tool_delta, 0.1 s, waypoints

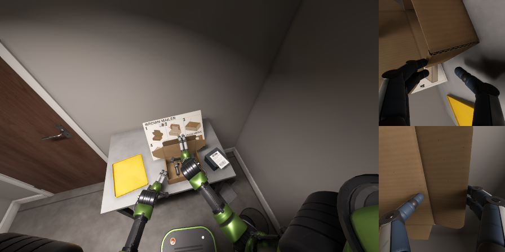R -47 680 472, -25 5 97, -2 -100 5, 73, tips 0 -45 145, 12 45 147, -12 45 147. L -169 876 338, 23 43 87, -34 87 -34, 51, tips 0 34 145, 12 -36 146, -12 -32 146. Base. Camera 941, 0 75 66, 100 0 0

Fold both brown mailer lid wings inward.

R498468470484501500499t500500500i500499500m500499500 L500502501499500499499t500500500i500506500m500500500 B500500500
